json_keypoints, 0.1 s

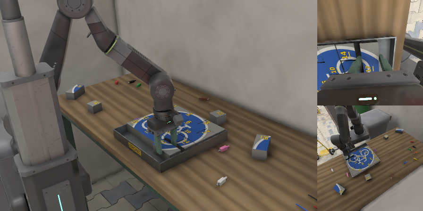R -200 -390 896, 0 -1 -100, -9 100 -1, 53. Camera -1097 134 1555, 79 -44 -43, -52 -85 -7
{"arm": {"points": [-199.8, -388.6, 1015.5, -196.2, -426.6, 896.0, -202.8, -353.8, 895.0]}}

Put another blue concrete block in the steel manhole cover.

{"arm": {"points": [-201.5, -371.6, 1020.3, -196.6, -424.7, 906.7, -203.1, -352.6, 896.3]}}
